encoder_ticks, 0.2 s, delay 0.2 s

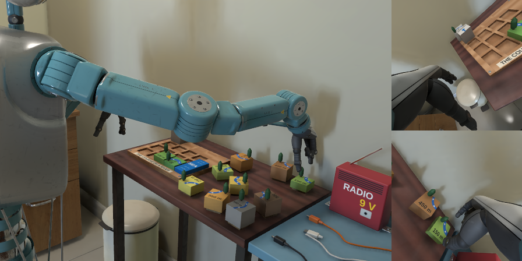R joints 72 55 -41 45 65 -55 -21, 634 -603 85, 0 -17 -98, 100 -1 1, 39, tips 15 10 124, 15 83 126, 6 44 74. L joints 27 -11 -32 121 -18 -115 22, 435 44 58, -17 0 -99, -99 0 17, 96, tips 15 12 123, 21 -106 124, 4 -106 125. Torso joints 215. Base. Camera -431 -1052 559, 73 60 -33, 64 -76 5
2865,2670,1580,2566,2784,1418,1808,39,15,10,124,15,83,126,6,44,74,2355,1919,1686,3424,1846,738,2301,96,15,12,123,21,-106,124,4,-106,125,215,0,0,2048

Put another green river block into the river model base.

2857,2656,1581,2540,2786,1433,1794,38,15,9,124,15,84,126,6,44,74,2355,1919,1686,3424,1846,738,2301,96,15,12,123,21,-106,124,4,-106,125,215,0,0,2048
